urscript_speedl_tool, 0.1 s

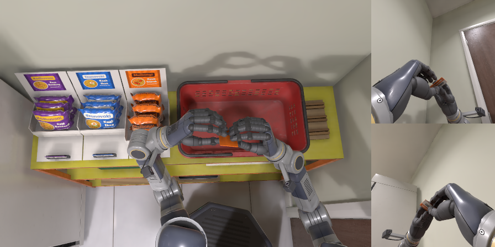R 123 841 190, -98 -20 1, 19 -90 39, 0, tips 15 39 124, 21 53 125, 4 51 125, -12 47 121, -28 50 109. L 89 836 194, 99 4 -15, -10 91 -41, 18, tips 15 -30 124, 21 -63 126, 4 -63 125, -12 -64 121, -28 -66 109. Base. Camera 2061, 0 96 26, 100 0 0

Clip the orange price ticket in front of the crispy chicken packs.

speedl(in_tool([0.000, 0.000, 0.000, 0.00, 0.00, 0.00]), a=5) # right
rq_move(255) # right
set_thumb([0.000, 0.000, 0.000]) # right
set_index([0.000, 0.000, 0.000]) # right
set_middle([0.000, 0.000, 0.000]) # right
set_ring([0.000, 0.000, 0.000]) # right
set_little([0.000, 0.000, 0.000]) # right
speedl(in_tool([0.000, 0.000, 0.000, 0.00, 0.00, 0.00]), a=5) # left
rq_move(235) # left
set_thumb([0.000, -0.010, 0.000]) # left
set_index([0.000, 0.000, 0.000]) # left
set_middle([0.000, 0.010, 0.000]) # left
set_ring([0.000, 0.010, 0.000]) # left
set_little([0.000, 0.000, 0.000]) # left
set_base([0.000, 0.000, 0.00])
